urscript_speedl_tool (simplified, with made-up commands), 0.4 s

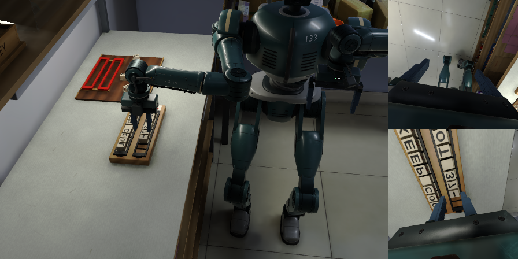R -183 882 1137, -1 100 -1, 99 1 -12, 36. L 378 721 1015, 0 100 0, -98 0 19, 110. Base. Camera 1790, -1 62 79, 100 1 0

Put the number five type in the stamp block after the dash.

right: speedl(in_tool([0.194, -0.081, -0.030, 0.00, -0.01, -0.61]), a=5)
right: rq_move(172)
left: speedl(in_tool([0.000, 0.000, 0.000, 0.00, 0.00, 0.00]), a=5)
left: rq_move(0)
set_base([0.000, 0.000, 0.000])
